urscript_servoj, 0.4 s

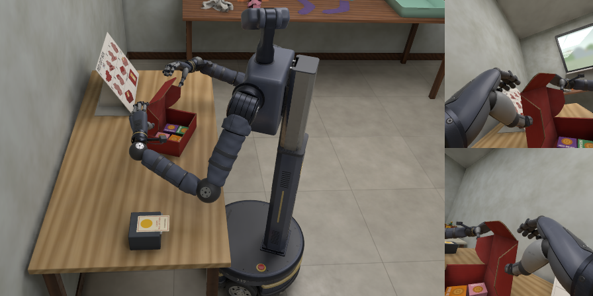R joints 15 34 -5 95 131 -65 -58, 494 -160 1010, 4 92 -40, 38 36 85, 75, tips 15 2 124, 21 91 125, 4 92 126, -12 92 122, -28 93 108. L joints 10 33 -4 101 129 -58 -57, 487 148 1009, 11 -92 -38, -41 31 -86, 75, tips 14 -2 124, 21 -91 125, 4 -92 126, -13 -93 121, -27 -91 109. Torso joints 685. Base. Camera -214 1536 2069, 20 -75 -62, -96 -29 4
servoj([0.2582, 0.5885, -0.0928, 1.6602, 2.2841, -1.1393, -1.0052]) # right
rq_move(57) # right
set_thumb([0.015, 0.002, 0.124]) # right
set_index([0.021, 0.091, 0.125]) # right
set_middle([0.004, 0.092, 0.126]) # right
set_ring([-0.012, 0.092, 0.122]) # right
set_little([-0.028, 0.093, 0.108]) # right
servoj([0.1714, 0.5776, -0.0729, 1.7706, 2.2485, -1.0092, -0.9924]) # left
rq_move(56) # left
set_thumb([0.014, -0.002, 0.124]) # left
set_index([0.021, -0.091, 0.125]) # left
set_middle([0.004, -0.092, 0.126]) # left
set_ring([-0.013, -0.093, 0.121]) # left
set_little([-0.027, -0.091, 0.109]) # left
set_torso([0.685])
set_base([0.000, 0.000, 0.0000])

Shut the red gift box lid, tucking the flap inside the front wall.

servoj([0.2672, 0.5363, -0.1642, 1.6958, 2.2349, -1.0427, -0.9952]) # right
rq_move(58) # right
set_thumb([0.015, 0.003, 0.125]) # right
set_ring([-0.013, 0.092, 0.122]) # right
set_little([-0.028, 0.094, 0.108]) # right
servoj([0.1945, 0.5242, -0.1540, 1.7905, 2.1811, -0.9322, -0.9739]) # left
set_thumb([0.015, -0.002, 0.124]) # left
set_index([0.021, -0.092, 0.125]) # left
set_middle([0.004, -0.091, 0.125]) # left
set_little([-0.028, -0.093, 0.108]) # left
set_base([0.000, 0.000, 0.0001])
